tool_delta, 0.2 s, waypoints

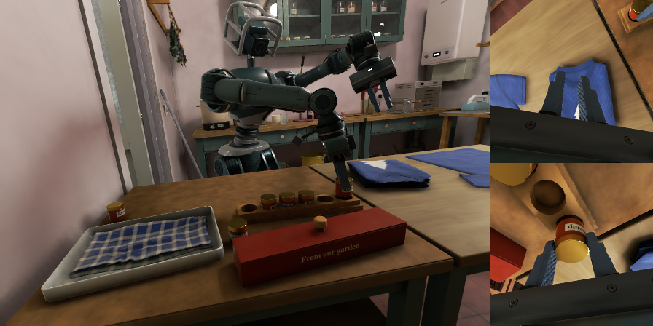R 237 214 545, 24 97 -6, 21 1 98, 39. L 391 39 656, 13 88 -45, -79 36 49, 18. Base. Camera 1105, -2 26 97, 100 8 0

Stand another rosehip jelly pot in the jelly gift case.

R504501512500500500490 L500500500 B500500500
